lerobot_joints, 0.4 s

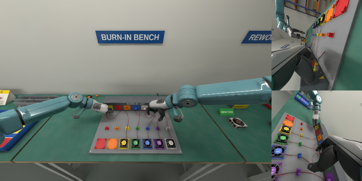R joints 117 41 -124 112 79 -27 22, 496 -102 98, 2 3 -100, 58 82 3, 34, tips 15 13 124, 15 80 125, 6 44 74. L joints 80 48 -90 78 134 -41 -116, 589 183 30, 50 -25 -83, 27 96 -12, 2, tips 17 -34 107, 19 -56 107, 7 -45 63. Torso joints 259. Base. Head 0 37. Camera 175 0 520, 80 0 -60, 0 -100 0
{"right_j1.pos": 116.7, "right_j2.pos": 41.3, "right_j3.pos": -123.5, "right_j4.pos": 112.1, "right_j5.pos": 79.1, "right_j6.pos": -27.4, "right_j7.pos": 22.4, "right_grip.pos": 35, "right_thumb_x.pos": 15.0, "right_thumb_y.pos": 13.1, "right_thumb_z.pos": 124.5, "right_index_x.pos": 15.3, "right_index_y.pos": 80.2, "right_index_z.pos": 125.3, "right_middle_x.pos": 6.1, "right_middle_y.pos": 43.5, "right_middle_z.pos": 74.0, "left_j1.pos": 80.1, "left_j2.pos": 47.6, "left_j3.pos": -90.3, "left_j4.pos": 77.7, "left_j5.pos": 134.2, "left_j6.pos": -40.9, "left_j7.pos": -116.1, "left_grip.pos": 2, "left_thumb_x.pos": 17.5, "left_thumb_y.pos": -33.7, "left_thumb_z.pos": 106.6, "left_index_x.pos": 18.6, "left_index_y.pos": -55.9, "left_index_z.pos": 107.3, "left_middle_x.pos": 6.6, "left_middle_y.pos": -45.5, "left_middle_z.pos": 62.6, "t1.pos": 258.9, "forward.pos": 0.0, "left.pos": 0.0, "turn_left.pos": 0.0, "pan.pos": 0.1, "tilt.pos": 36.8}

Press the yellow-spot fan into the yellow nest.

{"right_j1.pos": 116.6, "right_j2.pos": 41.2, "right_j3.pos": -123.5, "right_j4.pos": 112.0, "right_j5.pos": 79.1, "right_j6.pos": -27.4, "right_j7.pos": 22.4, "right_grip.pos": 35, "right_thumb_x.pos": 15.3, "right_thumb_y.pos": 13.6, "right_thumb_z.pos": 124.5, "right_index_x.pos": 15.3, "right_index_y.pos": 80.3, "right_index_z.pos": 125.3, "right_middle_x.pos": 6.1, "right_middle_y.pos": 43.7, "right_middle_z.pos": 73.4, "left_j1.pos": 79.2, "left_j2.pos": 46.7, "left_j3.pos": -89.7, "left_j4.pos": 76.2, "left_j5.pos": 134.1, "left_j6.pos": -41.1, "left_j7.pos": -116.8, "left_grip.pos": 1, "left_thumb_x.pos": 17.8, "left_thumb_y.pos": -40.7, "left_thumb_z.pos": 103.5, "left_index_x.pos": 20.6, "left_index_y.pos": -46.2, "left_index_z.pos": 100.7, "left_middle_x.pos": 6.6, "left_middle_y.pos": -45.6, "left_middle_z.pos": 62.6, "t1.pos": 259.2, "forward.pos": -0.1, "left.pos": -0.1, "turn_left.pos": 0.0, "pan.pos": 0.1, "tilt.pos": 36.9}
